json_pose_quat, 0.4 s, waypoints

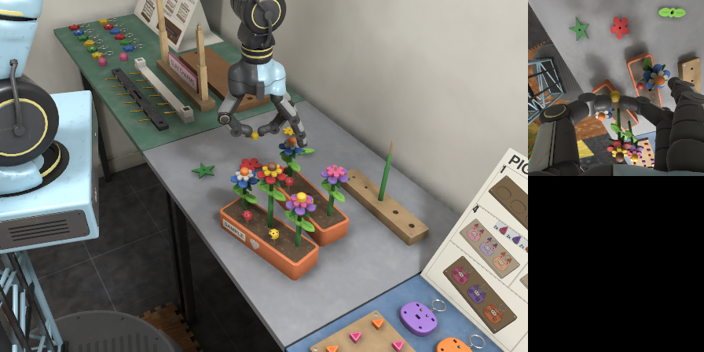R 494 132 189, -1 1 -100, 99 -12 -1, 10, tips 0 -19 158, 30 95 176, 0 14 160, -30 95 176. Camera 276 -736 794, 21 75 -63, 97 -25 2
{"arm": {"position": [0.494, 0.132, 0.189], "rotation": [0.005, -0.748, -0.663, 0.000], "gripper": 0.010, "thumb": [0.000, -0.019, 0.158], "index": [0.030, 0.095, 0.176], "middle": [0.000, 0.014, 0.160], "ring": [-0.030, 0.095, 0.176]}}

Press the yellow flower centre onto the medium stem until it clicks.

{"arm": {"position": [0.563, 0.055, 0.203], "rotation": [0.004, -0.766, -0.643, -0.001], "gripper": 0.000, "thumb": [0.000, -0.014, 0.156], "index": [0.030, 0.094, 0.176], "middle": [0.000, 0.006, 0.156], "ring": [-0.030, 0.094, 0.176]}}
